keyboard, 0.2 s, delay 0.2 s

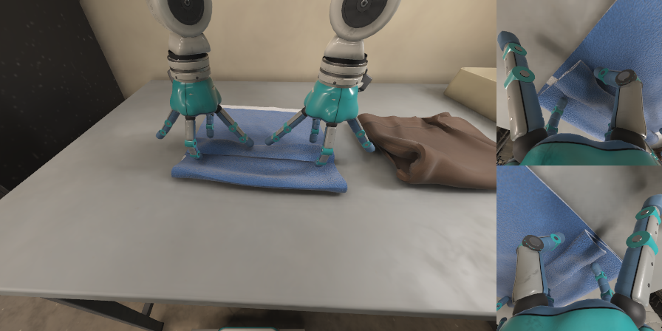R 133 220 284, 0 100 0, -13 0 -99, 59, tips 0 -36 123, 95 0 110, 0 36 123, -93 0 112. L -89 220 304, -1 100 -1, 14 1 99, 60, tips 0 37 123, 93 0 112, 0 -37 123, -93 0 111. Base. Head 0 43. Camera 1046, 0 68 73, 100 0 0

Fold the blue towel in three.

R> ring 1 0 1
